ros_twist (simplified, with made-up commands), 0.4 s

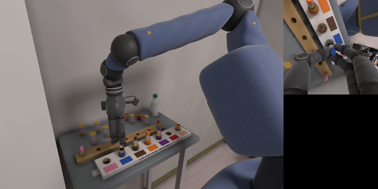R 456 130 93, -12 -2 -99, -95 30 10, 0, tips 0 -11 175, 15 17 178, -15 0 174. Base. Camera -24 258 469, 85 -39 -37, -41 -91 2

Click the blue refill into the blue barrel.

twist: {linear: {x: 0.001, y: -0.001, z: -0.023}, angular: {x: 0.02, y: 0.02, z: 0.00}}
gripper: {position: 0.000}
thumb: {thumb_x: 0.000, thumb_y: 0.000, thumb_z: 0.000}
index: {index_x: 0.000, index_y: 0.000, index_z: 0.000}
middle: {middle_x: 0.000, middle_y: 0.000, middle_z: 0.000}
cmd_vel: {linear: {x: 0.000, y: 0.000}, angular: {z: 0.000}}
